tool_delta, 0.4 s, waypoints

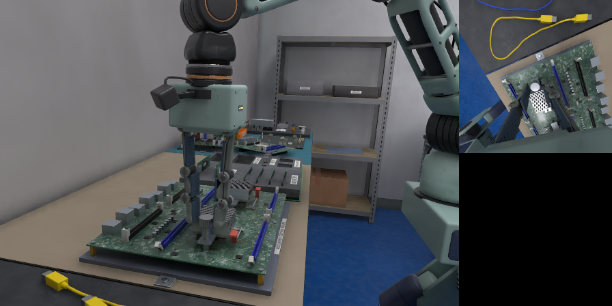R -28 187 474, 0 100 0, -93 0 37, 31. Base. Camera 252, 1 21 98, 100 -3 0

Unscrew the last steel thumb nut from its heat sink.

R500500499499500568483
